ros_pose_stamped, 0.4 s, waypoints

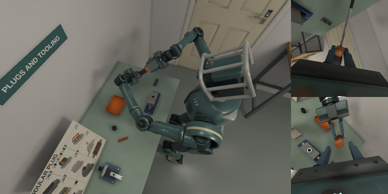R 446 -163 295, 66 24 -71, 69 -56 45, 56. L 517 -135 218, -29 -79 -53, 70 -56 45, 26. Base. Camera 257 521 1096, 15 -48 -86, -94 -33 2
right_pose: {position: {x: 0.4461, y: -0.1631, z: 0.2947}, orientation: {x: 0.801, y: 0.462, z: 0.375, w: 0.066}}
right_gripper: {position: 0.0560}
left_pose: {position: {x: 0.5170, y: -0.1346, z: 0.2177}, orientation: {x: 0.828, y: 0.286, z: -0.304, w: 0.374}}
left_gripper: {position: 0.0263}
base: {forward: 0.0000, left: 0.0000, turn_left: 0.000}

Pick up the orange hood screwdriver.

right_pose: {position: {x: 0.4915, y: -0.1456, z: 0.2454}, orientation: {x: 0.800, y: 0.463, z: 0.376, w: 0.066}}
left_pose: {position: {x: 0.5173, y: -0.1344, z: 0.2177}, orientation: {x: 0.828, y: 0.286, z: -0.305, w: 0.374}}
left_gripper: {position: 0.0003}
base: {forward: 0.0000, left: 0.0002, turn_left: 0.000}
